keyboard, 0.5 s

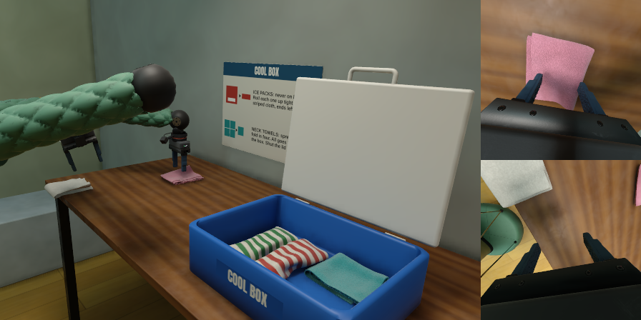R -544 381 1253, 19 97 16, 80 -25 55, 83. L -255 469 1530, 0 100 0, -61 0 80, 69. Camera 525, 1 27 96, 100 -3 0

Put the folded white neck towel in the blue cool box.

R> a72 f17 w44 i5 q6 l7
